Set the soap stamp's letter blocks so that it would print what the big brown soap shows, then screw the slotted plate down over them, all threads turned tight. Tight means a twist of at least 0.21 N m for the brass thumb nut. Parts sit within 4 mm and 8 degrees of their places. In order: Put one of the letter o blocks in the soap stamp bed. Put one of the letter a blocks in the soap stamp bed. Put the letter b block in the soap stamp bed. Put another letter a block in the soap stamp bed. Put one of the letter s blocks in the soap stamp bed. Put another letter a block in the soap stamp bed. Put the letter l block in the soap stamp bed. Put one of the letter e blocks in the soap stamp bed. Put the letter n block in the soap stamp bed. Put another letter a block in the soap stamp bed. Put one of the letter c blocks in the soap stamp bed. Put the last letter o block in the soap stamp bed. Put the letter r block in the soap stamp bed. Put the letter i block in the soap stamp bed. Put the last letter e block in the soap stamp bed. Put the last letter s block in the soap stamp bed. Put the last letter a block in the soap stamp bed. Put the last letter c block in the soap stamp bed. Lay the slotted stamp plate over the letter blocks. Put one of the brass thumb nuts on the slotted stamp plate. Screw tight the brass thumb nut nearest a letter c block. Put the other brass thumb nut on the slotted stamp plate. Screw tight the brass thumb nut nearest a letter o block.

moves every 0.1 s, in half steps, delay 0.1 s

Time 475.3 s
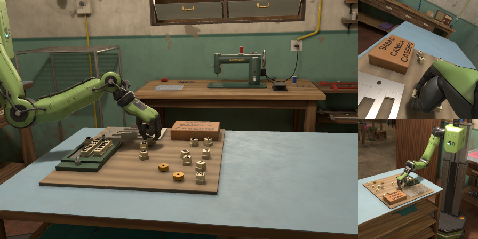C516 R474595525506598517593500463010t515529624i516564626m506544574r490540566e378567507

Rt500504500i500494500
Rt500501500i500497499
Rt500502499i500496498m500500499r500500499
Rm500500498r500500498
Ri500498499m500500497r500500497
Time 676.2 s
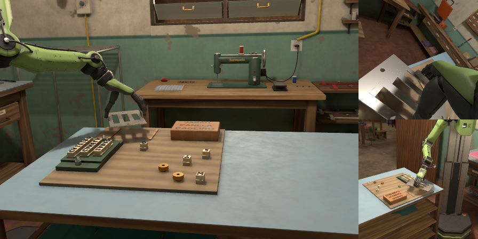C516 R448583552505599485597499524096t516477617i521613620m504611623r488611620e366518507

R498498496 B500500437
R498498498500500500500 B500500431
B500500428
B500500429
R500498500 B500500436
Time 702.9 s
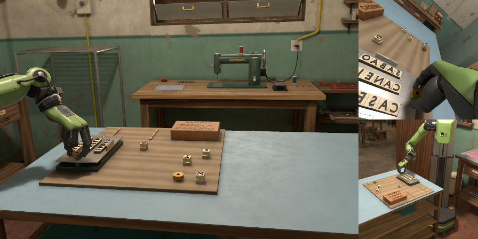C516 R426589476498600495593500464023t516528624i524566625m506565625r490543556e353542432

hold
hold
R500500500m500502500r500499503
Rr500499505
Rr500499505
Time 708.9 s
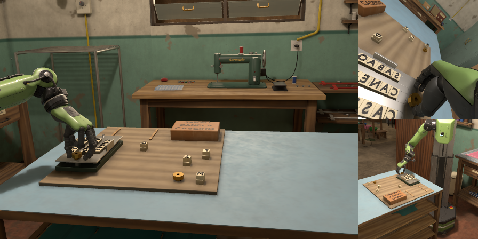C516 R430589478497600494594500466037t510517625i523568625m506569625r490541566e355545437

R469498526518500493500t509511499
R458500496t502503500
R465500474496500500500t499500500
R476502459486500507500t498498500
R482502455480502509500t498498500m499491498
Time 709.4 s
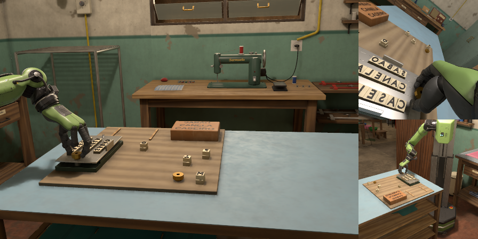C516 R423589478500600497594499467034t516526624i525573626m507575627r490541566e351541430

R502502460480502509500m499491497
R529502473482502507500i499492499m500497499
R540500500492500502500i499494499m500501500
R537498526504500500500i500499500
R526498541512500495500
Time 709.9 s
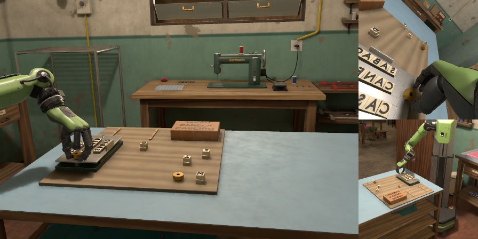C516 R428589473495599488594500466032t509521624i523567625m506568625r490541566e355543434

R516496547518500493500t506504500
R494496540520500491500t511510500i500501500
R469500526518500493500t509512499
R460500498t502504499
R465498474498500500500t499500500
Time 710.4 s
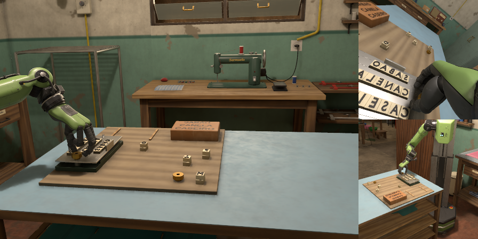C516 R425589481501600501594500466028t518527624i523569625m507571626r490541566e351543433

R474500459486500505500t498498500
R482502453480502509500m499492498
R504504460478502509500t499499500m499491498
R529502473480502507500i498492499
R540500500492500502500m500500501
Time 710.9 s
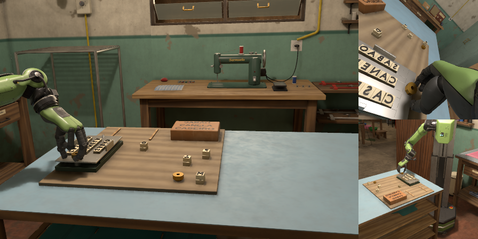C516 R425589471495599487594500466028t515525624i524569625m506567625r490541566e354541431

R537498526504500498500i500499500m500501500
R524498543514500495500
R516496549518500493500t507504500m500501500
R496496542520500491500t512509500i500501500
R471500525518500493500t508511499
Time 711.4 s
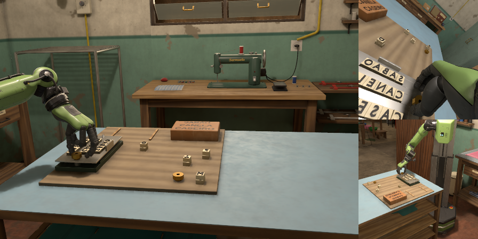C516 R429589481499600497594500466031t515523624i523568625m506569625r490541566e354545437

R458500496t501504500
R463498472498500500500t498500500
R474500459486500505500
R484502455480502509500m499492498
R504502460478502509500m499491497
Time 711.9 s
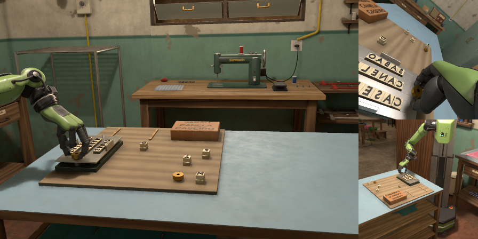C516 R423589475498600494594500466033t515526624i525575626m506571626r490541566e351539429

R529502473482502507500t500499500i499492499m500497499
R540500500
R537500528504500500500i500499500m500501501
R526498543514500495500
R516496549520500491500t507504500
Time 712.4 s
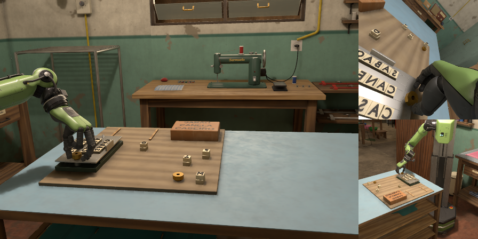C516 R429589476496599490594501466037t506516624i524568625m506568625r490541566e355544436

R496496540520500491500t511510500
R469500524518500493500t508512499
R458500498508500498500t501503500
R465498474496500500500
R474500459486500505500t498498500m500498499
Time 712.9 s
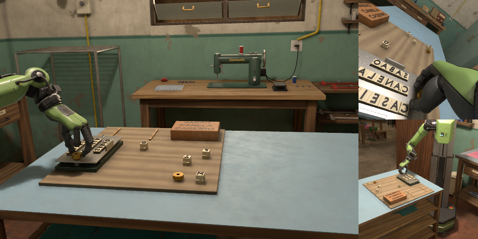C516 R424588480500600500594500466030t517527624i524568625m507575627r490541566e351542432

R482502453482502507500t498498500m499493498
R502502460480502509500m499491497
R529502471480502507500i498493499m500496499
R531500486486500505500i499495499m500500501
Ri500499500m500502501
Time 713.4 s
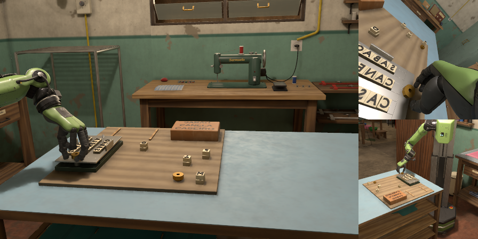C516 R426589471495599485594500466028t515525624i523568625m506567625r490541566e355541431

hold
Ri500501500
R500498500500500500500i500501500
R511500514504500498500
R522500531510500498500
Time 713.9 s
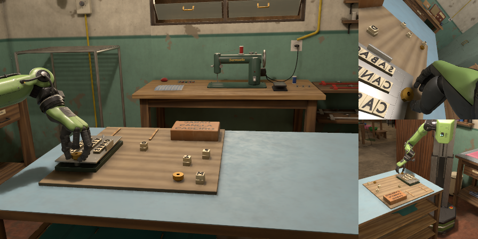C516 R427589471495599486594500466030t513524624i524569625m506569625r490541566e355542432

R522500545516500495500
R516498551520500493500t508504500
R496496542520500491500t513509500
R469498524518500493500t509512499
R458500496508500498500t501503500
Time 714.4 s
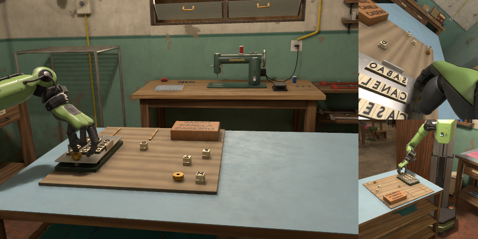C516 R427589482500600500594500466029t517525624i524569625m506569625r490541566e352544435

R465498474496500502500t498500500
R476500461486500505500
R484502455482502507500t498498500m499492498
R504504460480502507500m499491497
R529502473482502507500i498493499m500497499
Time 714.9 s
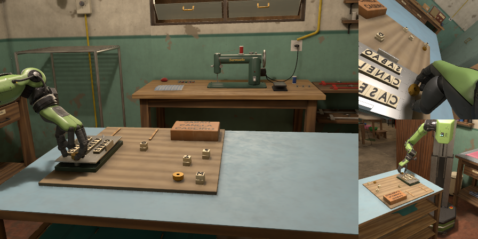C516 R423589473497599490594500466030t515525624i524572626m506568625r490541566e352539429

R540500500i499495499
R537498528504500500500i500499500m500502501
R524498543514500495500
R516496549518500491500t508505500
R496496540520500491500t512511500
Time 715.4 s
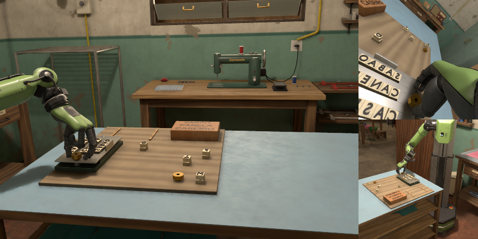C516 R430589478497600494594500466037t511517625i524568625m506569625r490541566e355545437

R471500523518500493500t508512499
R458500496508500498500t501503500
R465498474496500500500t498499500
R476500461488500505500
R482502455482502507500m500492498
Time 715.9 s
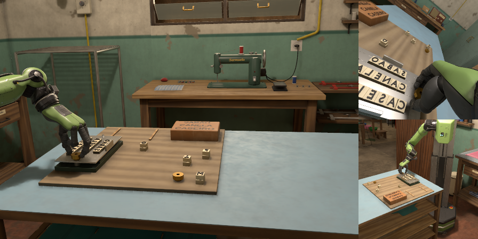C516 R423588477500600497594499466033t516526624i525572626m506575627r490541566e351541430

R502502460480502509500m500492497
R529502473480500507500i498493499m500497499
R542500500492500504500i499495499m500500501
R537498528504500500500i500499500m500501501
R524498543514500495500i500501500
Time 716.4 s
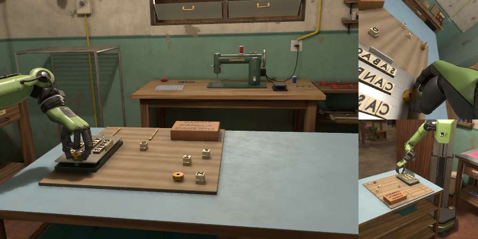C516 R428589473495599487594501466032t508521624i523568625m506568625r490541566e355543434

R516496549520500491500t508505500
R496496542520500491500t512510500
R471498523518500493500t509512499
R460500496508500498500t501503500
R465500472496500502500t498499500
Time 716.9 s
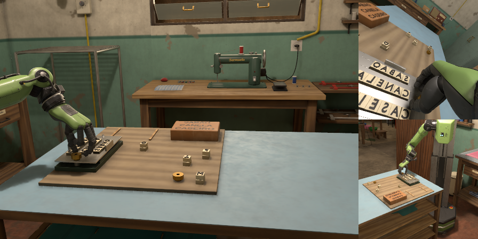C516 R425589481501600501594500466027t518527624i523569625m507570626r490541566e351543433

R474500461486500505500
R482502455482502507500
R504504460480502507500m499492498
R529502473480502507500i499493499
R540500502492500504500m500499500
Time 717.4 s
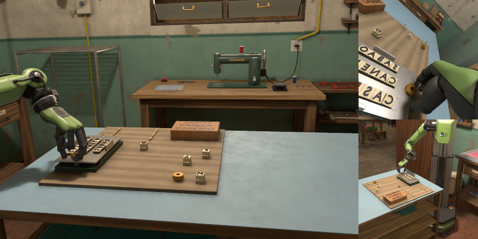C516 R425589471495599487594500466029t515525624i523569625m506568625r490541566e354540430

R537498528504500498500i500499500m500501500
R526498541514500495500
R516496547518500491500t508505500
R496496542520500491500t512511500
R471498525518500493500t510513499
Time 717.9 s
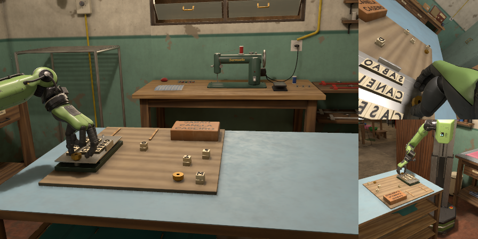C516 R429589481499600497594500466031t515523625i524568625m506569625r490541566e354545437

R458502498508500498500t501503500
R463500474496500500500t498499500
R476500459486500505500
R482502453482502507500m499493498
R502504458480502509500m499491498
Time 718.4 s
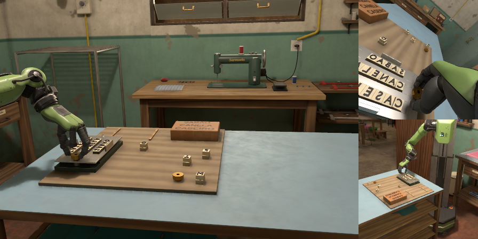C516 R423589475498600494594500467033t516525624i525574626m506571626r490541566e351540429

R527502469480502507500i498494499
R531498484486500505500i499495499m500499500
R518498497494500502500i500499500m500501500
hold
hold
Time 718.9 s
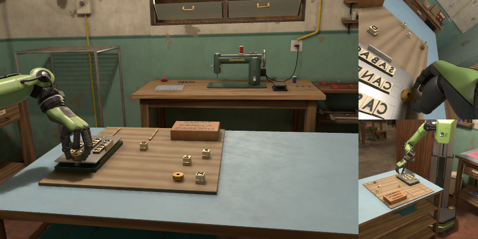C516 R427589471494599485594500466029t515525624i524568625m506568625r490541566e355541432

R511500516506500498500i500501500
R522500535512500495500
R522498547516500493500
R514496551518500493500t509504500
R492496544520500491500t516508500
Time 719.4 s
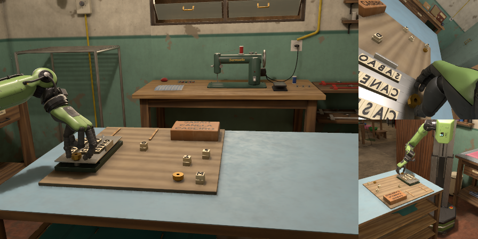C516 R429589478498600494594500466038t507516624i524569625m506569625r490541566e355545437

R469498524518502493500t513512499
R460500492506502498500t503504500
R467498470494500502500t498500500
R476502457484500507500
R486504453482502507500t497498500
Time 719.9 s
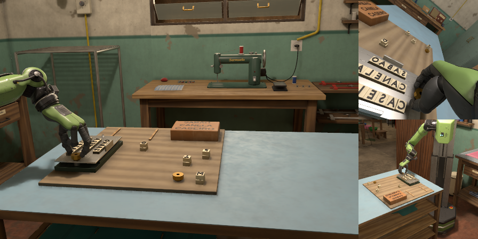C516 R423588477499600497594500467033t516526624i525572626m507576626r490541566e351541430

R508502460480502507500i499497500m499491499
R531500476482502507500i498493500m500497500
R540500506494500502500m500499500
R536500532506500498500i500499500m500501500
R524498545514500495500i501501499
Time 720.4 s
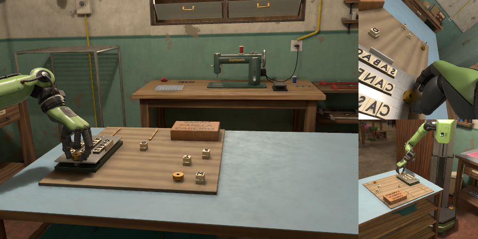C516 R428589474495599488594500466033t507520624i523568626m506568625r490541566e355543434

R514496547518500491500t510505501m500501500
R492496540520500491500t514511501i500501500
R467498522518500493500t511512499
R460500492506500498500t502503499
R467500470494500502500t498499500
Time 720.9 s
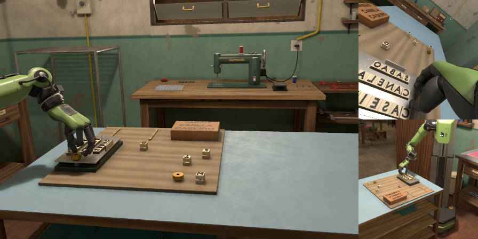C516 R425589481501600501594500466028t518527624i524569625m507571626r490541566e351543433

R476502457486502507500
R484502459482502507500m499492498
R505502480m499491498
R524500509500502500500t499500500i498493499
R523500517i499494499m500500501
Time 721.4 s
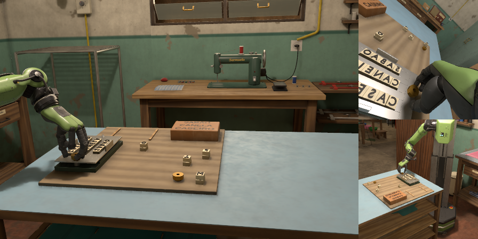C516 R425589475498600493594500466029t515525625i524570626m506567625r490541566e352542432

R510500510500500500500i500498500m500501501
Ri500501500
R500500500
R500500500498496500500t501499500i500503500m500503500
R498502502492480502500t501498500
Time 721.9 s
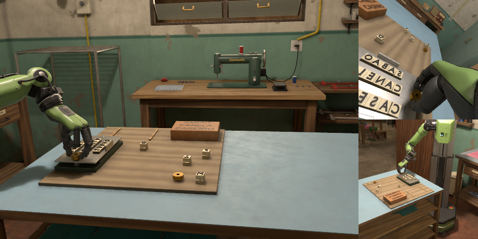C516 R426589477498600493594500467030t515524625i524569625m506569626r490541566e353543433

R496502504484462505500
R496502504480452503500
R496502502480452501500
R496502502488470501500
R498502502496488500500
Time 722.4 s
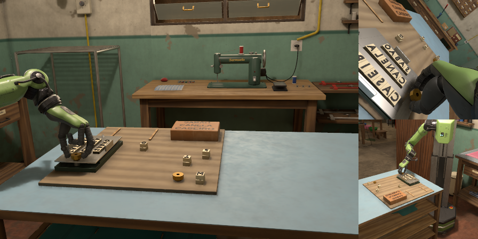C516 R425589477500597478600500502034t515522625i524571625m506571626r490541566e351541431

hold
hold
Rt500506500i500496500m500495500
R500500500500502500500i500495500m500494500
Rt500506500i500495500m500494500
Rt500505500i500495500m500494500
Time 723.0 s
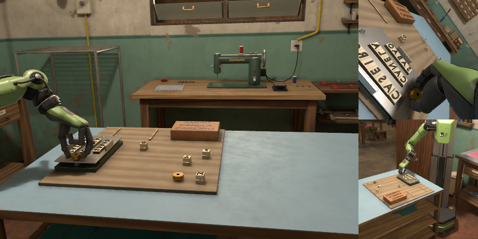C516 R425589477500597478600500502025t515527625i524567626m506566626r490541566e351541431

Rt500500499i500495500m500499499
Ri500494500m500499499
Rt501517495i499493498m500490496r500500499
Rt503532488i498487494m499483493r500500497
Rt503533488i498487494
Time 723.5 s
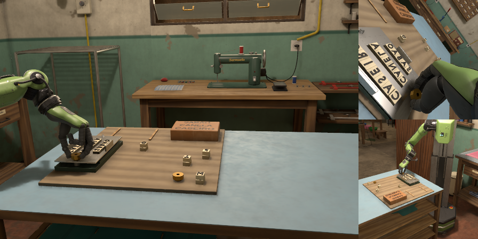C516 R425590477500597478600500502020t515528624i524562626m506564625r490541565e351541431

Rr500500497
Rt503533487i497486495m500483493r500500497
R500498500t504536484i497484494m500481491
R500498500500502500500t505541479i497481492m499478489r500500497
R502498500506514500500
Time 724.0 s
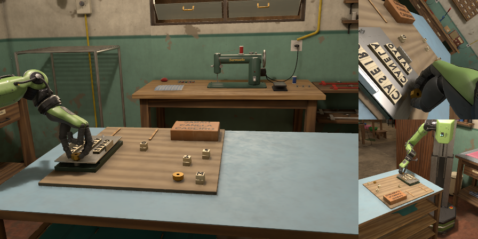C516 R425589477500597478600500502019t516530624i524562625m506564626r490541560e351541431

R502498498510526500500r500501497
R504498498512530497500i495480492m504482491
R504498498512530497500
R504498498514532497500m505483491r500501498
R502498496514532495500
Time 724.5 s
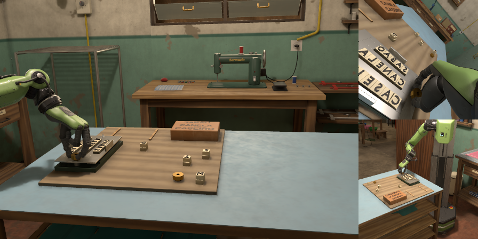C516 R425590477497599489597500477016t512531624i525562625m502561625r490542557e352542432

R502498496516532495500
R502498496516532493500
R500500496520534491500
R500500496521532489500
R500500496514520493500t512540479i495480491r500501500
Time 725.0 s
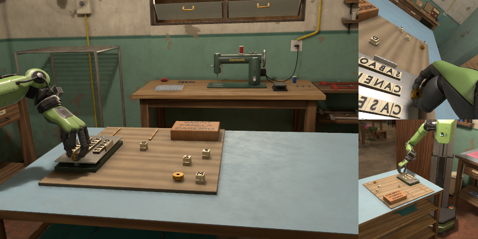C516 R425589477502600503588500453017t510531624i525562625m504563625r490543556e352541431

R500500498506508498500
hold
Rt514541479i495479491
hold
hold
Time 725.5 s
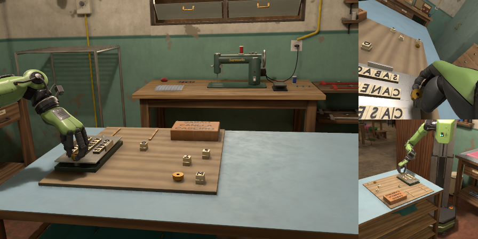C516 R425589476504600507586500448016t510530624i526561625m504563625r490543556e351541430

R500500500500500500500t515541479i494479490
hold
hold
hold
Rt510527490i495486494m501488495
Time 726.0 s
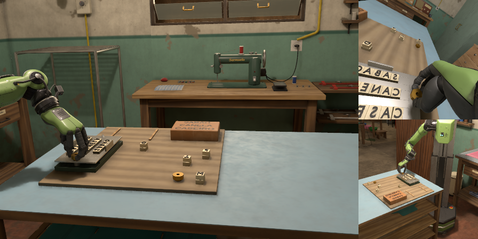C516 R425589476504600507586500449017t511530624i527561625m505563625r490543556e351540430

Rt502505499i499498499m500498499
Rt500499500i500501500m500501500
R500500500t500498500i500502500m500503500
Rt501497500i500503500m500504501
Rt502494500i500506500m500506501r500499502
Rt504493500i500508500m501506500r500499505
Rt503496500i497506500m501503500r500499505
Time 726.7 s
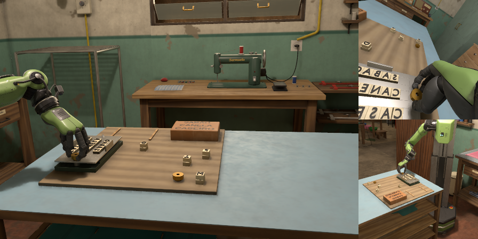C516 R425589476504600507586500448029t511524624i527567625m504569625r490543557e351541430

Rt502500500m501501500r500499505
Rt501502500m501500500r500499505
Ri499500500r500499504
Rt501501500r500499503
hold
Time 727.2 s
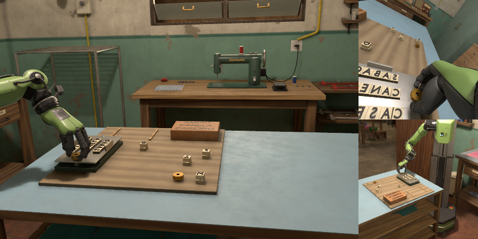C516 R425589476504600507586500448033t514523624i524571625m506571625r490541565e351541430

hold
R500500504488484507500
R500500506479468511500
R502500506475458511500
R500500504474454507500
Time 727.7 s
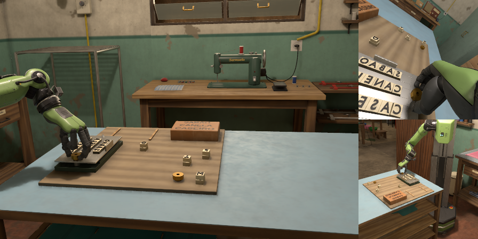C516 R425589477498600495594500466033t515523624i524571625m506571625r490540566e352542432

R498500504476450505500
R496500504480454503500
R498500504488472501500
R500500502496490500500
R500500502
